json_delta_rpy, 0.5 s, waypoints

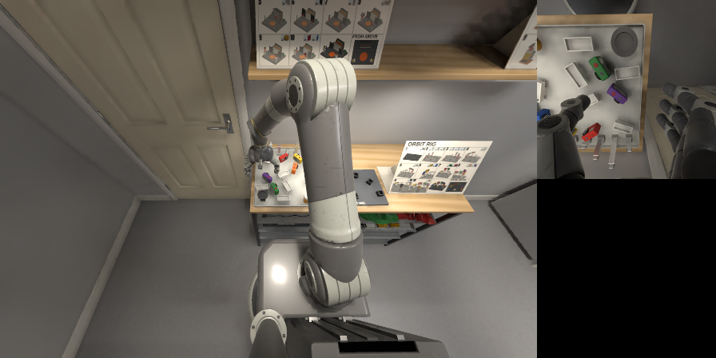R 561 184 145, -1 0 -100, 7 100 0, 118, tips 0 -75 176, 30 67 178, 0 67 178, -30 67 178. Base. Camera 11 156 896, 55 -1 -84, -1 -100 0

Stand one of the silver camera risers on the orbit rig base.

{"arm": {"position": {"x": 100.5, "y": 3.2, "z": -14.9}, "rotation": {"roll": 1.3, "pitch": -0.8, "yaw": -40.1}, "grip": 0.54, "thumb": {"thumb_x": 0.0, "thumb_y": 15.8, "thumb_z": -1.0}, "index": {"index_x": 0.0, "index_y": -23.1, "index_z": -0.1}, "middle": {"middle_x": 0.0, "middle_y": -23.1, "middle_z": -0.1}, "ring": {"ring_x": 0.0, "ring_y": -23.1, "ring_z": -0.1}}}
